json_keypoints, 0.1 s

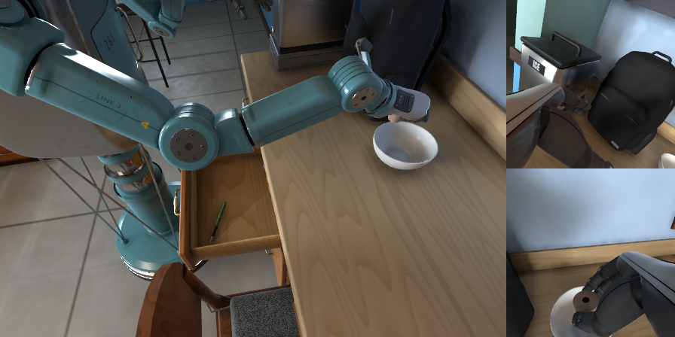R 734 -222 324, 31 57 -76, 87 -49 -1, 25, tips 15 26 124, 21 66 125, 4 66 125. L 477 115 440, 62 -62 -48, -65 -75 12, 96, tips 15 12 123, 21 -106 124, 4 -106 125. Camera 377 -657 736, 4 63 -77, 99 -14 -7
{"right": {"points": [696.5, -290.0, 415.4, 714.6, -210.6, 324.5, 753.9, -232.8, 324.1], "thumb": [15.2, 25.6, 124.1], "index": [21.5, 65.5, 124.9], "middle": [3.8, 65.8, 124.5]}, "left": {"points": [402.5, 189.1, 498.0, 438.8, 71.5, 446.9, 514.6, 158.2, 432.9], "thumb": [15.1, 11.9, 123.1], "index": [21.2, -105.6, 124.3], "middle": [4.1, -106.1, 125.3]}}

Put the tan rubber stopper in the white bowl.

{"right": {"points": [726.7, -294.2, 423.6, 753.6, -219.7, 332.3, 779.8, -235.2, 332.4], "thumb": [16.3, 39.6, 120.8], "index": [20.6, 57.4, 122.7], "middle": [4.0, 61.5, 123.0]}, "left": {"points": [402.4, 189.3, 498.1, 438.6, 71.6, 447.0, 514.5, 158.2, 433.0]}}
